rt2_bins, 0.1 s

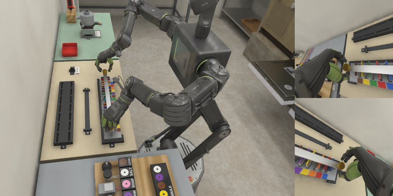R 439 -255 101, 0 0 -100, 96 -28 0, 35, tips 15 22 124, 24 72 125, 7 72 126, -10 40 66, -21 39 60. L 472 172 101, 0 0 -100, -90 -43 0, 35, tips 15 -22 124, 24 -72 125, 6 -72 126, -10 -41 66, -21 -39 60. Base. Camera 594 897 947, -27 -69 -67, -96 28 9

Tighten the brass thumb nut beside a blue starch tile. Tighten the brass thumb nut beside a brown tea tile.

0 128 128 128 128 128 128 180 128 132 128 128 125 127 128 123 128 128 128 128 128 128 128 128 128 128 128 128 128 201 128 119 129 128 137 129 128 137 128 128 128 128 128 128 128 128 128 128
